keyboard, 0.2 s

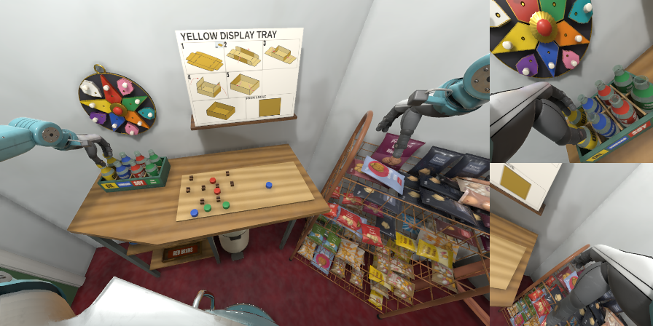R 382 256 354, 0 100 0, 26 0 96, 96, tips 15 -12 123, 21 106 124, 4 106 125. L -544 431 470, 1 100 2, 20 2 -98, 40, tips 15 -19 125, 21 -74 125, 4 -75 126. Base. Camera 594, 0 70 72, 100 0 0

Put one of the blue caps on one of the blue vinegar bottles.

L> d46 w9 q1
